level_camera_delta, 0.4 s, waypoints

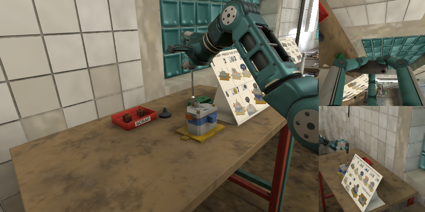R 96 53 680, -19 9 98, 54 -82 18, 31, tips 0 -21 150, 19 11 150, -26 15 150. Base. Camera 346, -3 34 94, 100 8 0

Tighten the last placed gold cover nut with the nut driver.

R501504506500582500485t498512494i469495483m542484471 B500500500
